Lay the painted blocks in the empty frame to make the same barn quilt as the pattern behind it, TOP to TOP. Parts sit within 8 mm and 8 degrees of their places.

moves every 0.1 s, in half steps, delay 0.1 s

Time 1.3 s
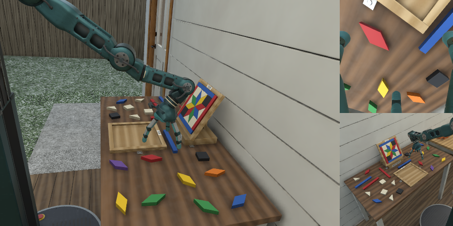C525 R505628461500600500595500532148t500416653i573542653m427542653e460546462

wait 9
R502500501501498498500
R515506511501492489500t500506500i495497500m505497500
R523512525502480480500t500512500i490494500m510494500
R512510551501460478500t500511500i490494500m510494500
R494508575499442477500t500509500i491495500m509495500
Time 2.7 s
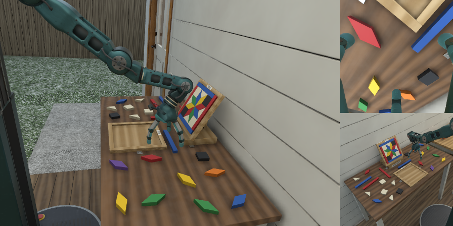C525 R508629465509600502591491541134t500425653i565538653m435538653e457549463

R478506591499432478500t500506500i491495500m509495500
R455504603495422485500t500505500i491495500m509495500
R432502611491416492500t500505500i491495500m509495500
R415504608489416499500t500507500i491495500m509495500
R406504600488420505500t500508500i491495500m509495500
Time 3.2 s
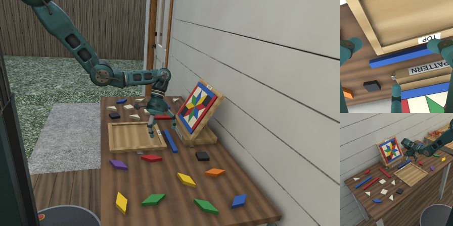C525 R497630491518598508543485589107t500435653i552530653m448530653e436567475

R398506594488424509500t500508500i490494500m510494500
R392510588487426511500t500508499i490494499m510494499
R387512581486428513500t500508499i491495496m509495496
R386514578488428514500t500508500i496497499m504497499
R392518584490424510500t500509500i497498498m503498498
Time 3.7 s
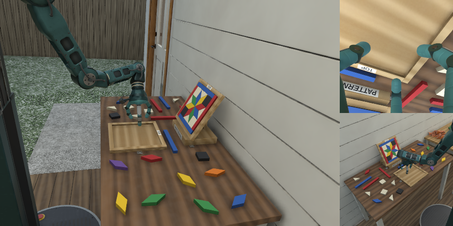C525 R469632514505600503477498597076t500448652i538522651m462522651e417574482

R400522590493418508500t500503500i495497498m505497498
R408526600495412504500t500515497i480489492m520489492
R415528604499410502500t500504498i501500499m499500499
R422528600502416501500t500508499i496498499m504498499
R431526589502428501500t500497499i510506503m490506503
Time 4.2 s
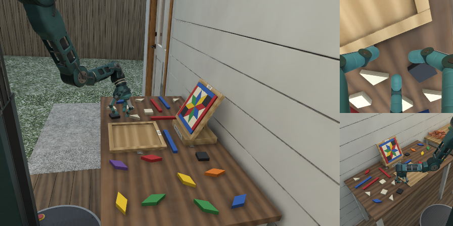C525 R443639541500600499412501548056t500460650i530517648m470517648e403575489

R452518565503448502500
R473510540503470502500
R490504517502488501500
hold
R500500500502500501500
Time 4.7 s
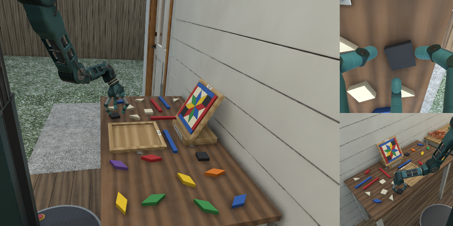C525 R435642551500600499403500523066t500458650i535520649m464521649e400574493

hold
hold
R498508499501500498500
R494518499
R493526500
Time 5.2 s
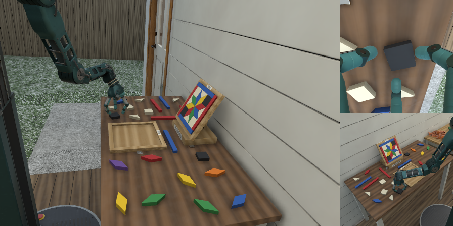C525 R435643551500600500403500523066t500458649i536521649m464521649e400574492

R497530501
R500528500
R501520498
R502514501
R502510501
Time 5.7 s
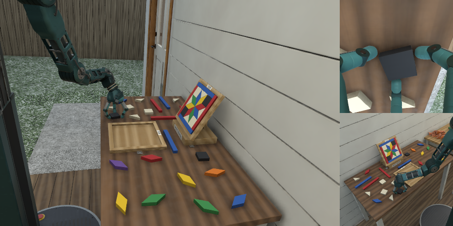C525 R434650551500600500403500523066t500458649i536521649m464521649e400573494

R500506500
hold
hold
R500504500t500503496i498499497m502499497
Rt500503499i495497499m504498499
Rt500506499i491495498m508495498
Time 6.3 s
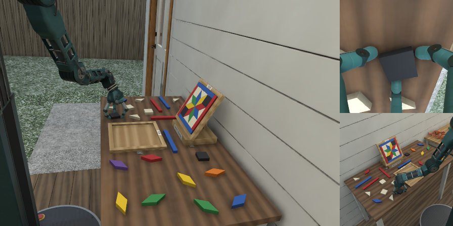C525 R434651551500600500403500523063t500460647i535520647m466520648e400573494

Rt500508498i490494496m510494496
hold
hold
Rm507496497
hold
hold
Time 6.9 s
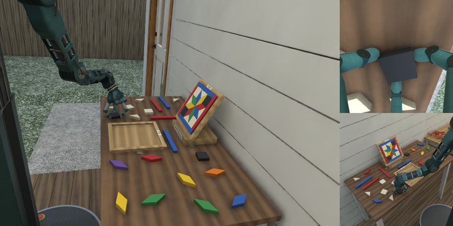C525 R434651551501600500403500523057t500462647i531518646m469518646e400573494

R500486500
R501472498
R511458488
R526452471500502500500
R552462442500506500500
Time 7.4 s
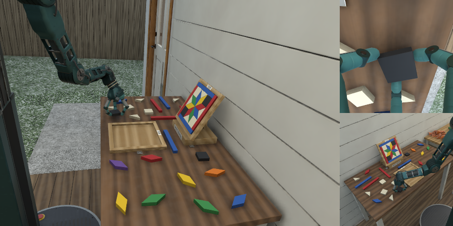C525 R437643548501600500403500523057t500462647i531518646m469518646e400575490

R573476420499510502500
R583486407499512502500
R586490406500512500500
R586494406498514499500
R586496406498514499500
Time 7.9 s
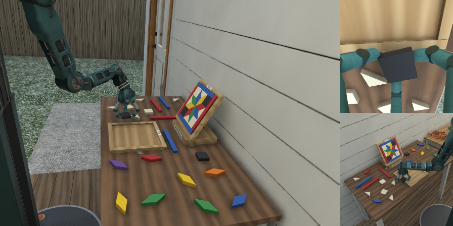C525 R455639528499600501405499532057t500462647i531518646m469518646e403578479

R586502406499514497500
R585506408499514497500
R585510408498514499500
R584512410498512499500
R579516414498510499500
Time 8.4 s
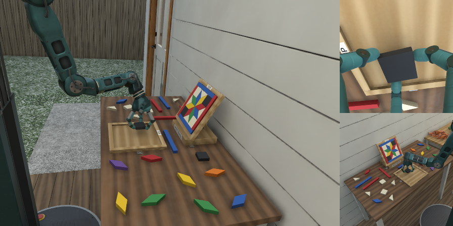C525 R477640503499600500410499544057t500462647i531518646m469518646e408579472

R571516423499508497500
R551512444499506497500i494495498m506495498
R531506465
R513502485500502500500
hold
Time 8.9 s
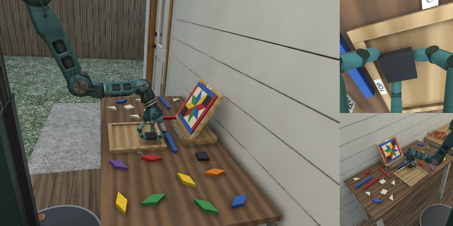C525 R491643488500600500413500549057t500462647i531518646m469518646e416577469

R500500500
hold
R500504500
R500516500498500499500t500507497i494495498m506495498
R500530500t500505498i496496499m505496499
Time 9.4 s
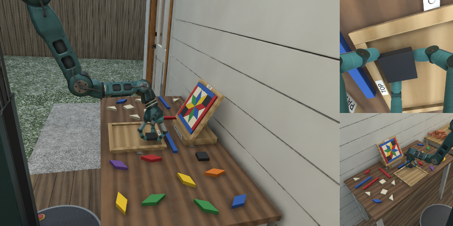C525 R491644488500600500413500549057t500462647i531518646m469518646e416577469

R500528500t500502500i498499500m502499500
R500518500t500499501i500500501m500500501
R500504500t500499502i501501502m499501502
R500496500t500498503i501501503m499501503
R500494500
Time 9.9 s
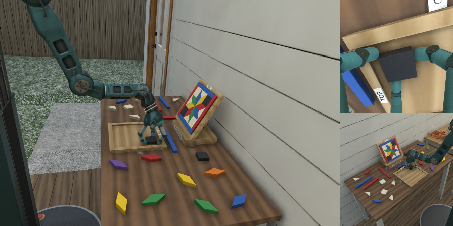C525 R491648488501600499413501549060t500461648i533519648m467519648e417577469

R500490500
R500486500i501500500m499500500
R500482500t500499500i502501500m498501500
R498480499
R500480500t500499499i502501500
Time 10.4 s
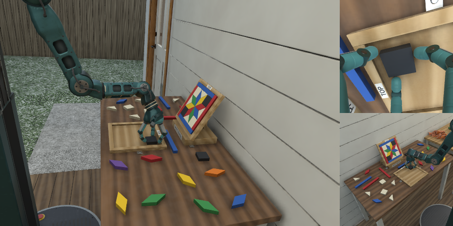C525 R491645488500600499413501549064t500459650i534520649m466520649e417577469

Rm499501500
hold
R500500500
hold
R499496497t500502497i498499496m502499496
R501484482t500507492i493496489m507496489
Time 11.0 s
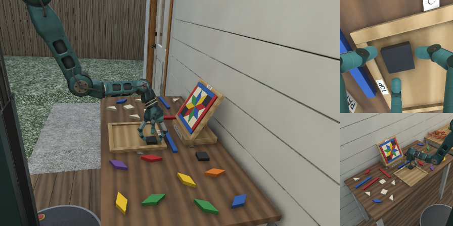C525 R491643488500600499413501549066t500458649i536521649m464521649e416577469

R503472458t500509489i496498493m504498493
R506480416t500504494i497498494m503498494
R507500382i498499495m502499495
R507522375t500499500
R508534389t500501498
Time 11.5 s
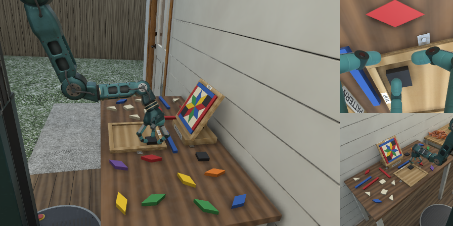C525 R493640468500600500413500549050t500465640i529516638m472516638e413579463

R506534421t500503497
R503524454t500501501i497498499m503499499
R502512480t500502501i494497498m505497498
Rt500501498i500500501m500500501
Rt500501498i502501501m498501501
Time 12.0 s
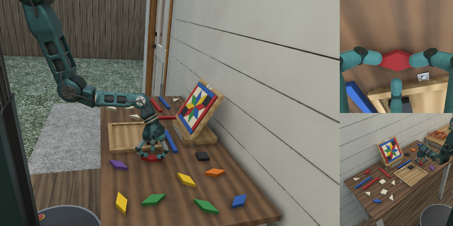C525 R494646453500600500413500549043t500468639i525514635m475514635e413579458

Rt500500498
hold
R498504503
R495508504
R496514502
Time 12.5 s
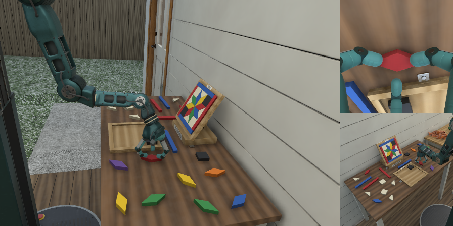C525 R494647454500600499413501549047t500468636i527516636m472516637e413579458

R499516502502500501500t500502500i498499500m502499500
R500516500t500501500i498499499m502499499
R500514500t500502499i496498498m504498498
Rt500501500i499500500m501500500
hold
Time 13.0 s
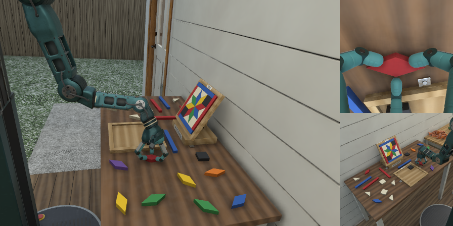C525 R493650454500600500413500549042t500470636i525514635m475514635e413579458

hold
R500500500t500505500i496498500m504498500
Ri496498500m504498500
Ri496498500m504498500
Rt500500499i499499499m502499499
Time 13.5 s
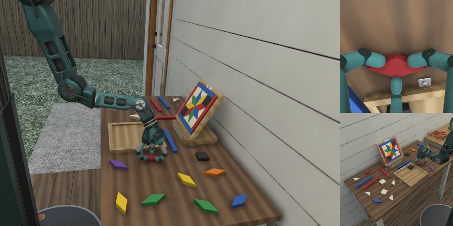C525 R493650454500600500413500549039t500473637i524514637m475514637e413579458

Rt500501498i497498498m504497497
hold
hold
hold
R500486500
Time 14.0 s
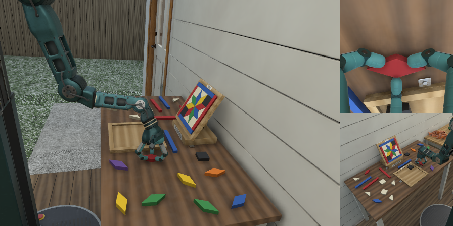C525 R493650454500600500413500549039t500473636i523513636m475514636e413579458

R499472502500502500500
R495454513500510500500
R485446531500524500500
R472456560499546502500
R460474586499564502500i497499498
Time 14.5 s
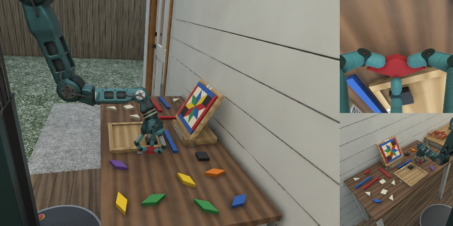C525 R491641458500600500420500559039t500473636i523513636m475514636e412579459

R457490600498574499500t500501500
R455502599500576500500
R458514594500570500500
R462522582501562503500
R472520560501546503500
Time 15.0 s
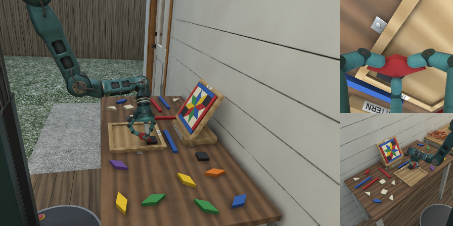C525 R480640483501600499470501595039t500473636i523513636m475514636e415578469

R484514537501528503500
R493506517
R497502505500504500500
Ri497499499
R500500500502500501500i497499499
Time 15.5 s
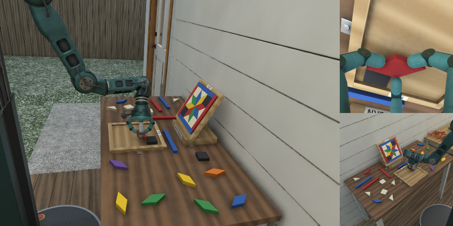C525 R477643490500600499488501599039t500473636i523513636m475514636e419576474

Ri497499499
hold
R500502500i497499498
R500512500500498500500i497499498
R500524500i498499499m503498499
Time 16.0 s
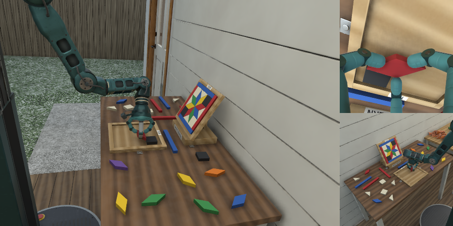C525 R477643490500600500488500599039t500473636i523513636m475514636e419576474

R500524500i499500500m501499500
R500516500t500499500i501500500m499500500
Rt500498500i501501500m499501500
R500502500t500497500i502501500m498501500
Rt500497500i503502500m498501500
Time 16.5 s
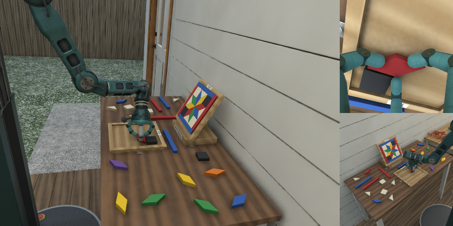C525 R477647490500600500487500599040t500471636i524514636m475515637e419575474

hold
hold
Rt500499500
R501496503499500497500t500497502i503502503m497502503
R510482515502506492500t500494508i508505511m492505511
